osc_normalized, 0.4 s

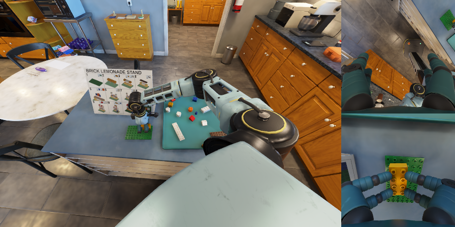R 478 -169 49, -1 0 -100, -79 61 0, 20, tips 19 -17 109, 19 19 109, -19 18 109, -19 -18 109. L 355 355 564, 0 0 -100, 0 -100 0, 112, tips 19 66 131, 19 -66 131, -19 -66 131, -19 66 131. Base. Head -41 52. Camera 110 -48 645, 46 -40 -79, -66 -75 0

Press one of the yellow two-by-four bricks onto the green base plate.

[0.004, 0.006, -0.005, 0.006, 0.006, -0.019, 0.91, 0.000, 0.000, 0.000, 0.000, 0.000, 0.000, 0.000, 0.000, 0.000, 0.000, 0.000, 0.000, -0.002, -0.002, 0.001, 0.000, 0.000, 0.000, -1.00, 0.000, 0.000, 0.000, 0.000, 0.000, 0.000, 0.000, 0.000, 0.000, 0.000, 0.000, 0.000, 0.000, 0.000, 0.000, 0.000, 0.000]
